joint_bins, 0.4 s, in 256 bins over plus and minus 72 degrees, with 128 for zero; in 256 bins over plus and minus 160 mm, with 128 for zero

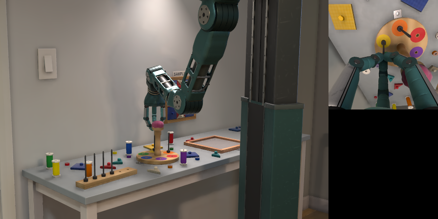R joints 77 24 91 -16 -79 -156, 157 -483 126, 0 0 -100, 23 97 0, 1, tips 0 -8 153, 8 4 153, -8 5 153. Torso joints 696. Base. Camera 650 1326 481, -28 -95 -15, -96 28 1

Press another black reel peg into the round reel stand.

128 127 123 128 133 129 0 128 133 125 122 124 123 134 125 124 128 128 128 128
